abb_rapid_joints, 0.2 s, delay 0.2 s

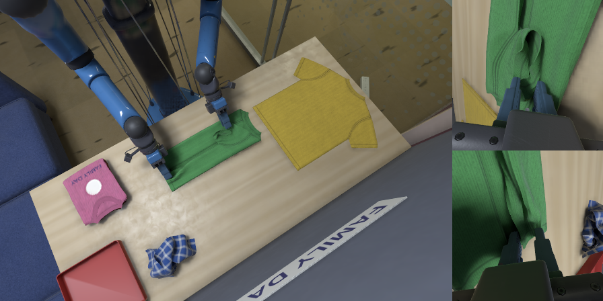R joints -9 -25 111 -9 -45 -77, 418 -187 31, 67 -1 -74, 74 0 67, 22. L joints -36 -30 114 -30 -52 -42, 360 120 34, 67 0 -74, -74 0 -67, 22. Torso joints 736. Base. Camera 708 -89 993, -25 15 -96, 52 85 0
T_ROB_R: MoveAbsJ [-9.0,-25.4,111.3,-9.0,-44.6,-76.6], vmax, fine, tool0;
T_ROB_R: g_MoveTo 21.7;
T_ROB_L: MoveAbsJ [-36.1,-30.2,114.3,-30.0,-51.9,-42.0], vmax, fine, tool0;
T_ROB_L: g_MoveTo 21.6;
Set_torso [735.8];
Set_base [0.0,0.0,0.0];

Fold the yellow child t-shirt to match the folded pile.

T_ROB_R: MoveAbsJ [-9.5,-27.3,112.5,-9.6,-44.1,-75.7], vmax, fine, tool0;
T_ROB_R: g_MoveTo 22.3;
T_ROB_L: MoveAbsJ [-38.8,-31.9,115.4,-31.7,-52.8,-38.7], vmax, fine, tool0;
Set_base [0.1,0.1,0.0];
